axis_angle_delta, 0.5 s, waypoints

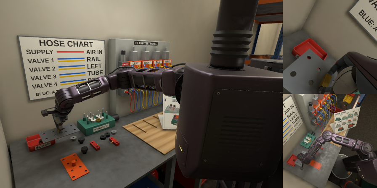R 601 -306 107, 0 0 -100, 71 -70 0, 15, tips 13 19 105, 13 57 105, 5 37 55, -8 33 50, -18 34 45. Base. Camera 203 325 497, 4 -95 -30, -100 -5 4

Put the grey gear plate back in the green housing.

position: -4.7 -10.6 3.9; rotation: 0.14 0.10 -0.99 0.5; gripper: 0.1; thumb: 0.1 0.9 -0.1; index: 0.1 -0.9 -0.2; middle: 0.0 0.1 -0.2; ring: 0.0 0.1 -0.2; little: 0.0 0.1 -0.2
base: 0.0 0.0 0.0
